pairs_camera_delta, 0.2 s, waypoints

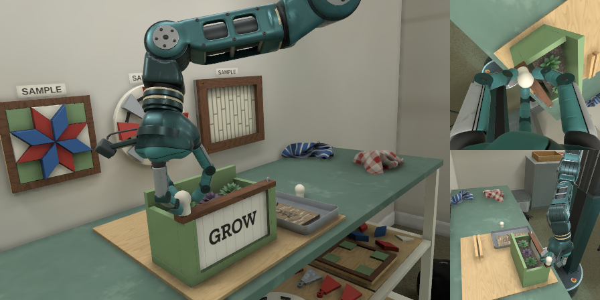R -72 81 558, 15 88 46, 27 -48 83, 29, tips 0 -23 153, 20 11 152, -20 11 151. Base. Camera 361, -7 -98 -21

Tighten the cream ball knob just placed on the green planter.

position x=+0 y=+0 z=+0 rotation rx=-2.4 ry=-26.8 rz=-5.6 grip=-1 thumb thumb_x=+0 thumb_y=+0 thumb_z=+0 index index_x=+0 index_y=+0 index_z=-1 middle middle_x=+1 middle_y=-1 middle_z=+0 | base forward=+0 left=+0 turn_left=+0.0
